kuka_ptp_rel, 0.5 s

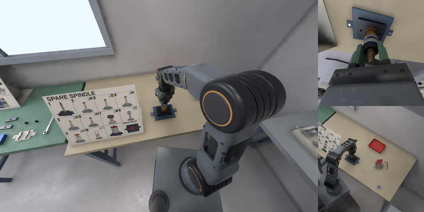R joints -26 11 112 0 57 168, 415 176 134, 0 0 -100, 63 -78 0, 34. Torso joints 465. Base. Head 5 54. Camera 13 173 633, 58 5 -81, 9 -100 0

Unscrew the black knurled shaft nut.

PTP_REL {A1 -0.02, A2 -0.02, A3 0.04, A4 -0.08, A5 -0.09, A6 -34.70}
GRIP(25.1)
